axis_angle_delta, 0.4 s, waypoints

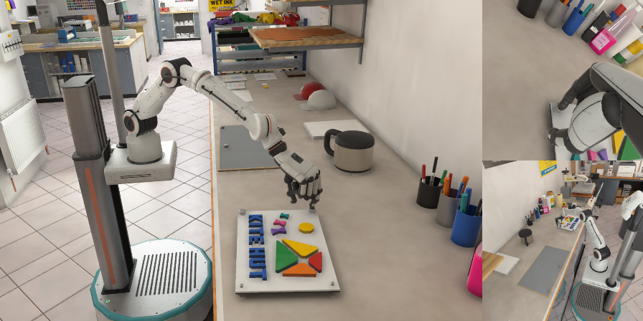R 664 -515 61, 2 -2 -100, 82 -57 2, 25, tips 21 34 177, 22 99 178, 9 60 102, -14 57 91, -30 56 83. Base. Camera 379 -1636 764, 6 90 -43, 100 -9 -4

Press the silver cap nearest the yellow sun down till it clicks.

position: -0.1 0.1 -1.6; rotation: 0.61 0.79 0.11 0.4; gripper: 2.5; thumb: 0.0 0.0 0.0; index: -0.1 0.0 0.0; middle: 0.0 0.1 0.3; ring: 0.0 0.0 0.2; little: 0.0 0.0 0.1
base: 0.0 0.0 0.0
